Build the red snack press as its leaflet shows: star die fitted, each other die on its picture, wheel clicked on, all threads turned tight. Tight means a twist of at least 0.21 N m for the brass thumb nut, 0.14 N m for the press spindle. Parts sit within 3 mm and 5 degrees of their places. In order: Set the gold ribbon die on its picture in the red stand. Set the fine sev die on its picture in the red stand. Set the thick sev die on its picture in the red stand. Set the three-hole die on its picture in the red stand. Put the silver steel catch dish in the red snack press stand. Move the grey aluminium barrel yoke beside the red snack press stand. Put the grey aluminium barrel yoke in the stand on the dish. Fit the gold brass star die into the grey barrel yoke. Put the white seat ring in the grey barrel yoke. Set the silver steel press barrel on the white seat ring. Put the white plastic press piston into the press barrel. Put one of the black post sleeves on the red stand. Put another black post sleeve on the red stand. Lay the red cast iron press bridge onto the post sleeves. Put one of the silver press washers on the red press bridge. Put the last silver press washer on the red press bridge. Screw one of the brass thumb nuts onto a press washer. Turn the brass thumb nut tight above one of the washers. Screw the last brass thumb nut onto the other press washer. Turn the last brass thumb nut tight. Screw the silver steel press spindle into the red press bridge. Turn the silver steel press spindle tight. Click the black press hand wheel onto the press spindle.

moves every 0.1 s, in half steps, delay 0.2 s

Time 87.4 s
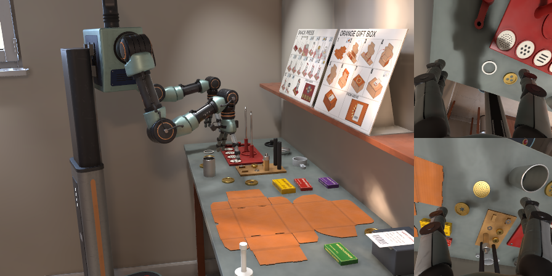C514 R518629685500600500455500589126t500425646i512574647m488574647e452594647 L504629805500600500545500411126t500575645i512426647m488426647e431576774

R497498500 L497498500
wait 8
R496498498t500501500i500499500m500499500 L494498499500504500500
R489500484502506496500t500509500i500491500m500491500 L476500500496520498500
R479502470504514495500t500512500i500488500m500488500 L454504498492538496500
R473500468502516496500t500511499i500489499m500489499 L435506494491556494500
R475500471502514496500t500508499i500490499m500490499 L423508490493568493500
R486500483t500506500i500489500m500489500 L419508488496572491500
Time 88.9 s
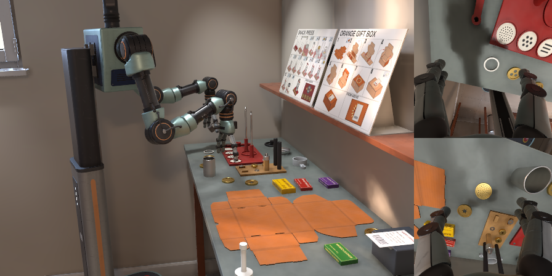C514 R516630681502600501459500591115t500433646i512565647m488565647e449594641 L500630804501600497531497405126t500575645i512426647m488426647e426580774

Rt500506500i500488500m500488500 L419510486499576491500
Rt500506500i500488499m500488499 L423510483501574492500
Rt500507500i500488494m500488494 L421510482504574492500
Rt500508500i500487489m500487489 L422508479507572493500
Rt500509499i500494493m500494493 L419508478508574494500
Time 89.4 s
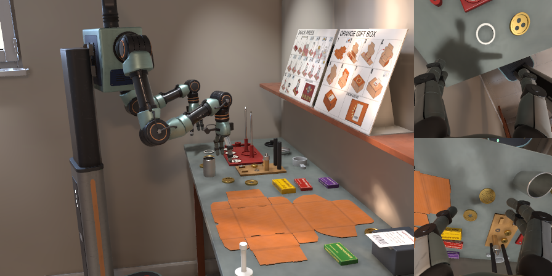C514 R513630678504600502465499594083t500446646i512546646m488546646e447593635 L477633800506600492458496409126t500575645i512426647m488426647e402593769

Rt500509496i500496494m500496494 L422508479509572496500
Rt500509492i500499497m500499497 L424510478511572495500
Rt500507492 L425510477511572495500
Rt500505493 L422510476510574498500
Rt500503498i500499500m500499500 L421508477510574498500
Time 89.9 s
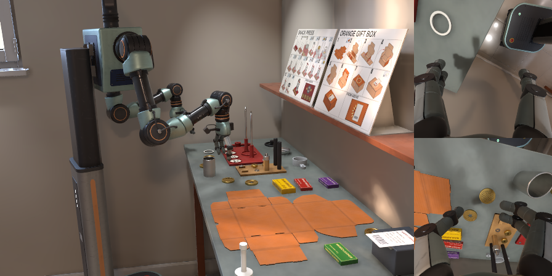C514 R513630678504600502465499594058t500460640i512535635m488535635e447593635 L456635794508600497410506458126t500575645i512426647m488426647e380597760

Rt500504501i500496499m500496499 L424508478510572498500
Rt500500499i500500499m500500499 L422510476512574499500
Rt500500497i500501500m500501500 L421510477512574499500
L422508476512572499500
L424508478513572501500
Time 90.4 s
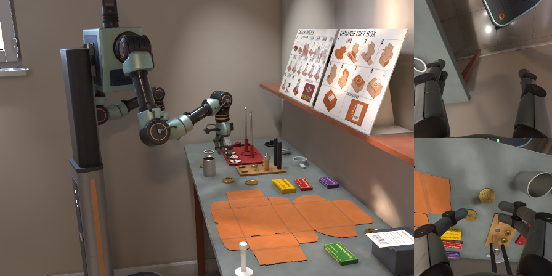C514 R513630678503600502465499594052t500465636i512533634m488533634e447593635 L435638788510600502404509527126t500575645i512426647m488426647e356593751

L422510479513574501500
L426508478511570502500
L439506482510558500500
L454504486507542500500
L475502493504522502500
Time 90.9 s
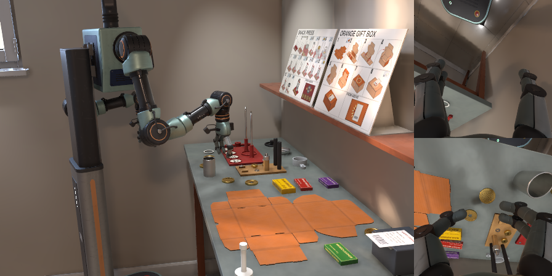C514 R513630678504600502465499594053t500464633i512534635m488534635e447593635 L414641782512599505442502582126t500575645i512426647m488426647e333581747

L492502499501508502500
L500500500
hold
hold
B501496500
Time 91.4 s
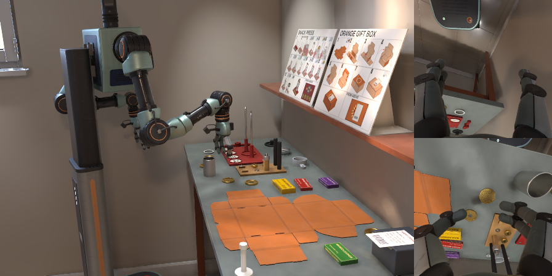C514 R513630678504600502465499594053t500464633i512534635m488534635e447593635 L410641781512599506455500590126t500575645i512426647m488426647e330579747

B502489500
B503481500
B503473500
B505465500
B506459500
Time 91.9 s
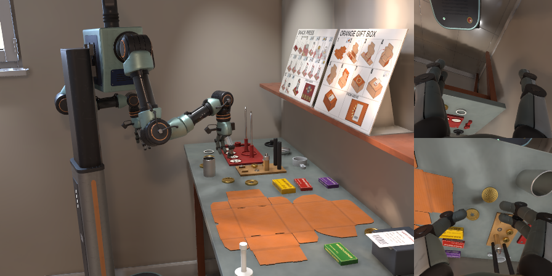C514 R516630674504600502465500594053t500464633i512534635m488534635e451593629 L413641776512599506455501589126t500575645i512426647m488426647e334579740

B507452500
B507447501
B508442501
B509437500
B510435500
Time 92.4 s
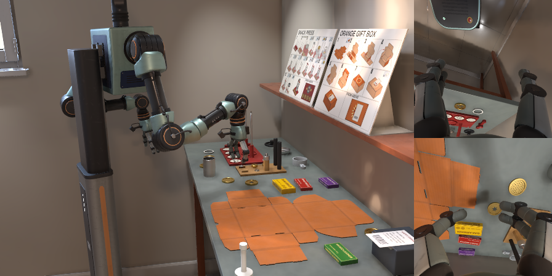C514 R531630652504600502465500594053t500464633i512534635m488534635e467593606 L428641755512599506455500589126t500575645i512426647m488426647e350579718

B510431500
B510431501
B510429501
B510432500
B510432500
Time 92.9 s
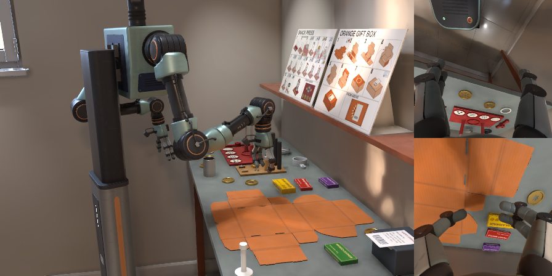C514 R553630622504600502465499594053t500464633i512534635m488534635e489593576 L449641724512599506455500589126t500575645i512426647m488426647e371579687

B509434500
B509436501
B509441501
B508447500
B507452500
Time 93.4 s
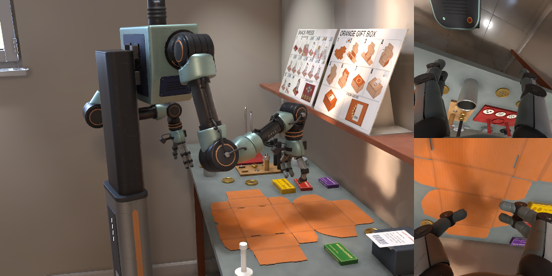C514 R574630591503600502465499594053t500464633i512534635m488534635e510593547 L470641694512599506455500589126t500575645i512426647m488426647e392579658

B506458500
B505465500
B504471500
B503480500
B502487500
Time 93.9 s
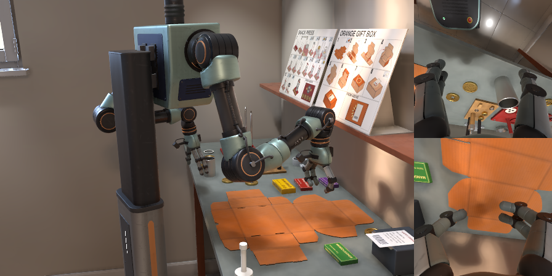C514 R588630572503600502465499594053t500464633i512534635m488534635e522593529 L484641674512599506455500589126t500575645i512426647m488426647e404579640

hold
hold
R495496503
hold
hold
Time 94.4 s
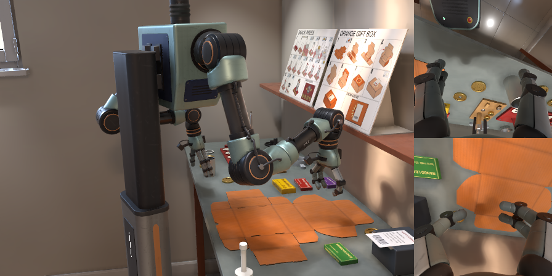C514 R590630569503600502465499594053t500464633i512534635m488534635e524593526 L487641671512599506455500589126t500575645i512426647m488426647e406579637

hold
hold
hold
hold
R504512492501506494500
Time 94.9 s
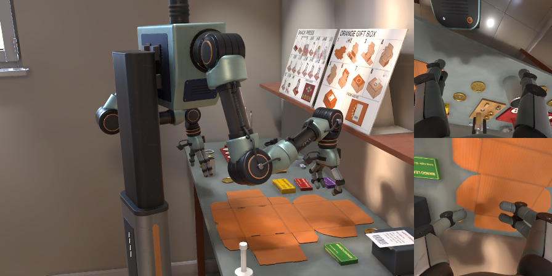C514 R590630568504600502465499594053t500464633i512534635m488534635e524593526 L487641671512599506455500589126t500575645i512426647m488426647e406579637

R515528483503514491500
R522544472505520487500
R529552468507526485500
R534558464509528484500
R541556464508528487500
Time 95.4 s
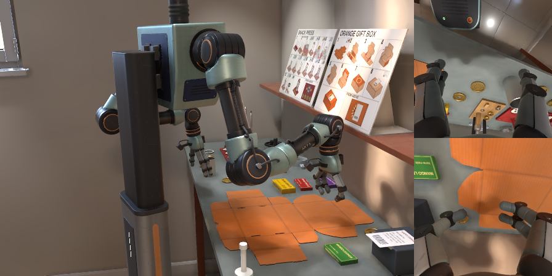C514 R594637564511599504476499597053t500464633i512534635m488534635e522591518 L487641671512599506455500589126t500575645i512426647m488426647e406579637

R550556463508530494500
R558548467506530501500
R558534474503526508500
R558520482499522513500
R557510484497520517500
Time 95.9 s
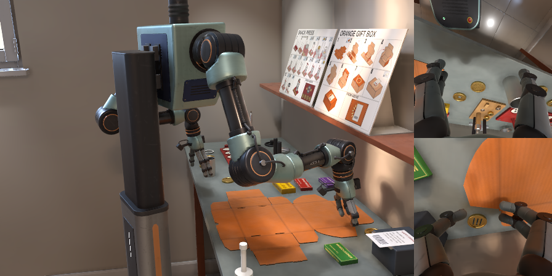C514 R606651555518598506501494600053t500464633i512534635m488534635e526589515 L487641671512599506455500589126t500575645i512426647m488426647e406579637

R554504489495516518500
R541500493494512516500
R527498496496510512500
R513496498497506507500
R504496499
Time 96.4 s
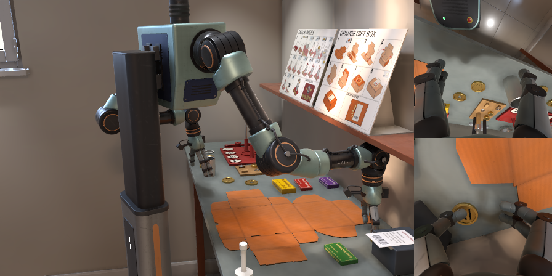C514 R622655551502600501520499598053t500464633i512534635m488534635e547586527 L487641671512599506455500589126t500575645i512426647m488426647e406579637

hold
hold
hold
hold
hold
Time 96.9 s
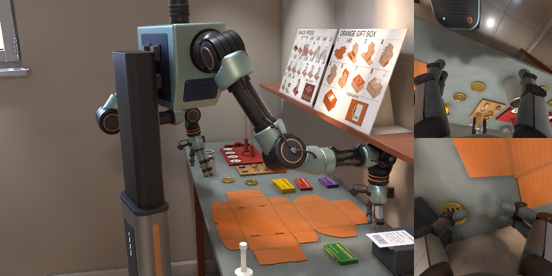C514 R623655551500600500522500598053t500464633i512534635m488534635e548585529 L487641671512599506455500589126t500575645i512426647m488426647e406579637

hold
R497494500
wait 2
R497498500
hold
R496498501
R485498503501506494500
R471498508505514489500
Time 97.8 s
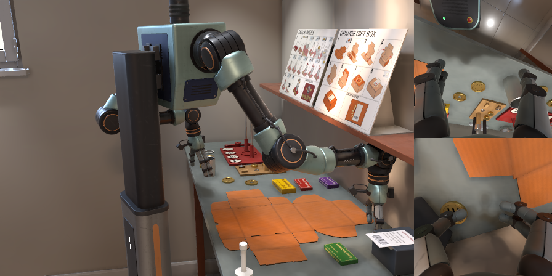C514 R623655551500600500522500598053t500464633i512534635m488534635e548585528 L487641671512599506455500589126t500575645i512426647m488426647e406579637

R461498510507520485500
R453496513507524483500
R450492520510526483500
R450490523512528486500
R454490525511530492500
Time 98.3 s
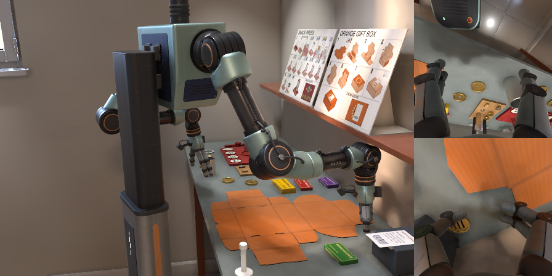C514 R614654554513599504537491592053t500464633i512534635m488534635e533589520 L487641671512599506455500589126t500575645i512426647m488426647e406579637

R458492524510530498500
R469494519510524500500
R480496514506516501500
R490498507503508500500
hold
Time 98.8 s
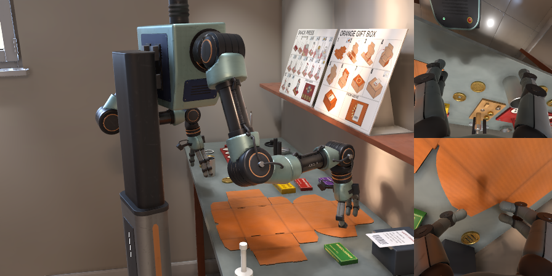C514 R604652560520598509559481579053t500464633i512534635m488534635e523591517 L487641671512599506455500589126t500575645i512426647m488426647e406579637

hold
B500499500
R498498501 B497491500
B492477500
B489467500
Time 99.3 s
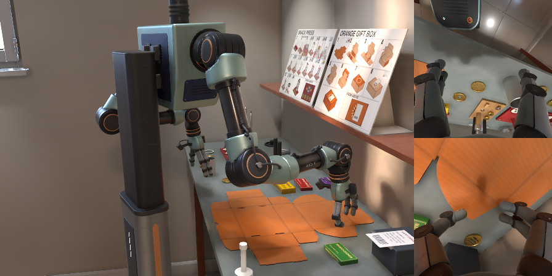C514 R604652560520598510560480577053t500464633i512534635m488534635e523591516 L487641671512599506455500589126t500575645i512426647m488426647e407579635

B489466500
B492477500
hold
hold
hold
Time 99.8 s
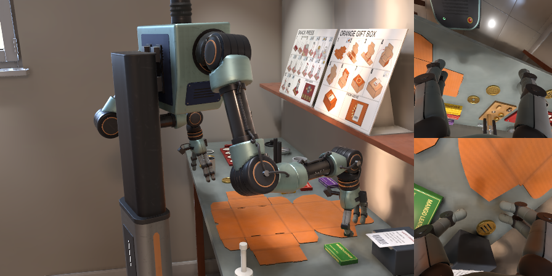C514 R606653544519598510560480577053t500464633i512534635m488534635e525591502 L489640654512599507455499589126t500575645i512426647m488426647e409579622

hold
hold
hold
hold
hold
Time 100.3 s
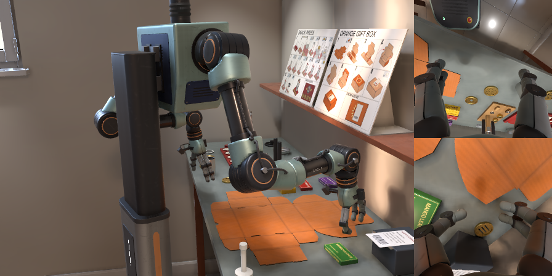C514 R605652547520598509560480577053t500464633i512534635m488534635e525591503 L489641657512599506455500589126t500575645i512426647m488426647e409579622

hold
hold
R521504488501518504500
R544512472501538512500
R558512464498544518500
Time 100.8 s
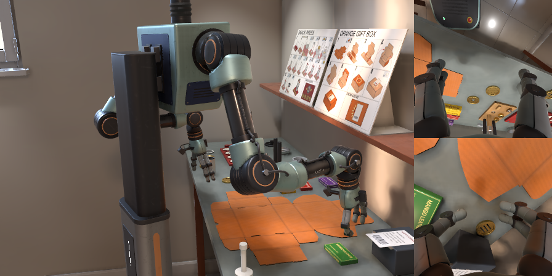C514 R606652546519598509562481576053t500464633i512534635m488534635e526591503 L489641657512599506455500589126t500575645i512426647m488426647e409579622

R559510466496542522500
R553502475495536521500
R542496480493528517500
R524496488495514511500
R508496494496506505500
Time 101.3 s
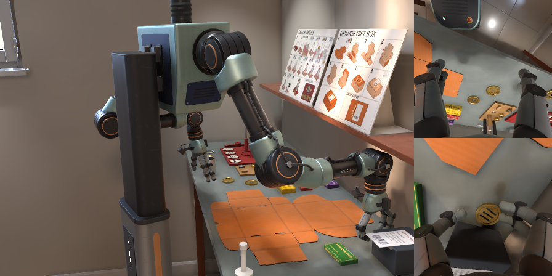C514 R620655538505600503586494550053t500464633i512534635m488534635e542588509 L489641656512599506455500589126t500575645i512426647m488426647e409579622

hold
hold
hold
hold
R500520500
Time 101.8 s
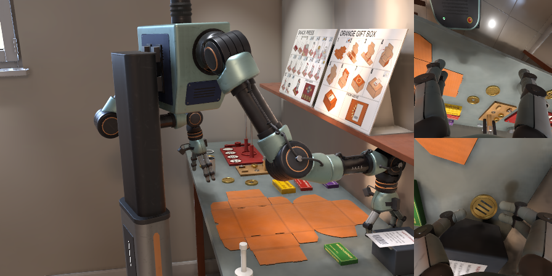C514 R623655536500600499590500544053t500464633i512534635m488534635e548586512 L489641656512599506455500589126t500575645i512426647m488426647e409579622

R502540499t500502498i500496496m500496496
R500534500t500505496
R500514500i500496497m500496497
R497504500t500500502i500501501m500501501
Rt500502502i500500501m500498501
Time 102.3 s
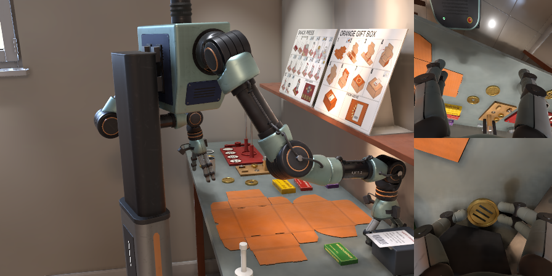C514 R623661536500600499590501544048t500466630i512531631m488532631e549586515 L489641656512599506455500589126t500575645i512426647m488426647e409579622

R498502501t500505501i500497500m500496500
Rt500506500i500496499m500495499
Rt500506498i500495497m500494497
R498504501502500499500t500506498
Rt500507497
hold
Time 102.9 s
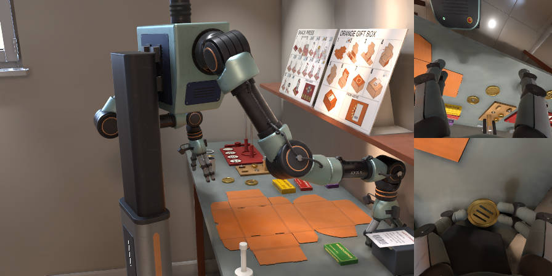C514 R623661536500600500590500544047t500466631i512530631m488532631e549586515 L489641656512599506455500589126t500575645i512426647m488426647e409579622

hold
R498496501
R498490501
R499484498
R494478499
R478474503501496494500
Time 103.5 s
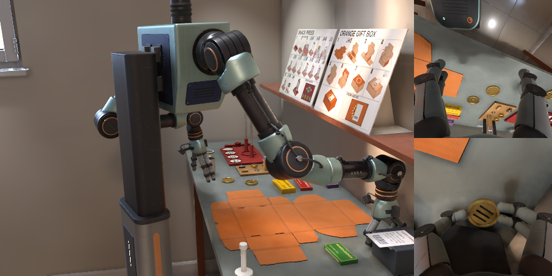C514 R624660536500600500590500544047t500467630i512530630m488532631e548586514 L489641656512599506455500589126t500575645i512426647m488426647e409579622

R460472509502488489500
R442480511502480489500
R430488515502476489500
R425486518500470490500
R424482521498466497500
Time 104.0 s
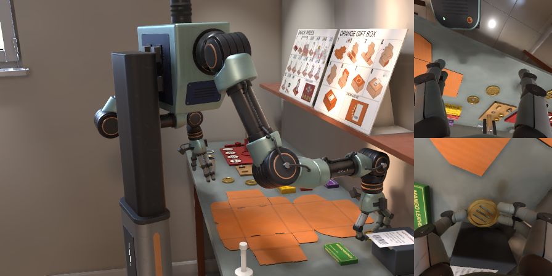C514 R612655538509600502583492556047t500467630i512530630m488532631e535589505 L489641656512599506455500589126t500575645i512426647m488426647e409579622

R424478521497464502500
R427478521495466506500
R432480521495466511500
R433482520496466512500
R447488515497474509500
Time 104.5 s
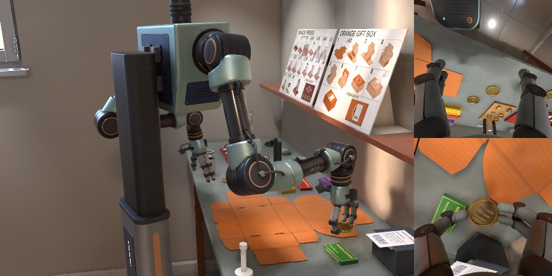C514 R592649544506600501560495580047t500467630i512530630m488532631e520592503 L489641656512599506455500589126t500575645i512426647m488426647e409579622

R461492510497482507500
R479494505499490506500
hold
hold
R500500500
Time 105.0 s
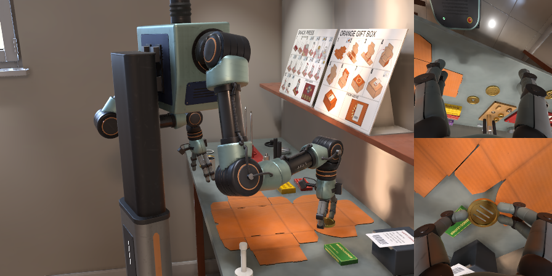C514 R583647546500600500548500588047t500467630i512530630m488532631e515593505 L489641656512599506455500589126t500575645i512426647m488426647e409579622

hold
hold
B501502502
Rt500506499i500495498m500494499 B503507508
B506515518
B510524527
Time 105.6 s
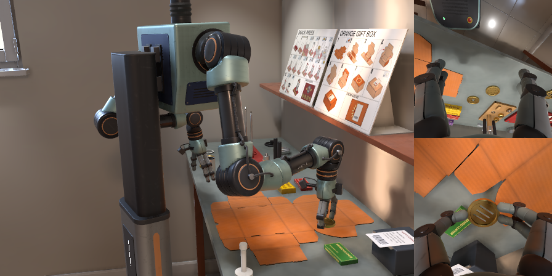C514 R583648547500600500548500588047t500467630i512530630m488532631e516593505 L489641656512599506455500589126t500575645i512426647m488426647e409579622

B513533536
B515540544
B517546551
B518551557
B519555562
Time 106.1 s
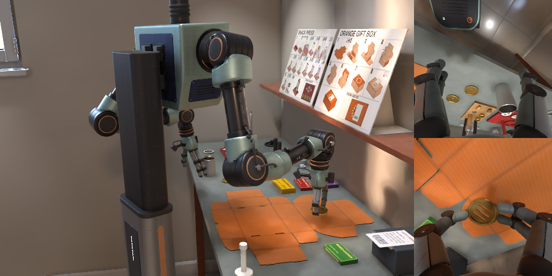C514 R584648581500600500535500594046t500467631i512529630m488530631e523593535 L475641677511599508443500582126t500575645i512426647m488426647e399579634

B521560566
Rt500506497 B522563570
B522564571
B522566574
B522564572
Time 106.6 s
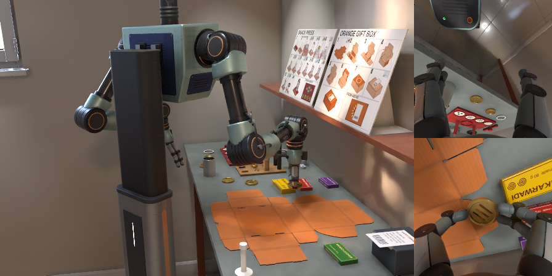C514 R572648642500600500511500599046t500467631i512529630m488530631e525593584 L444641708509599510424500565126t500575645i512426647m488426647e379579648

B521563570
B521561567
B520556562
B518549556
B516545551
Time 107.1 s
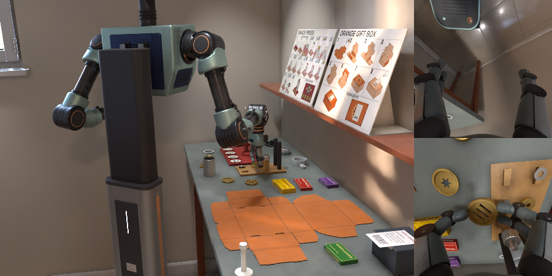C514 R543648703500600500484500599046t500467631i512529630m488530631e513593633 L401641733506599512410500543126t500575645i512426647m488426647e357579657

B514539544
B512532535
B509523525
B506514517
B503506508
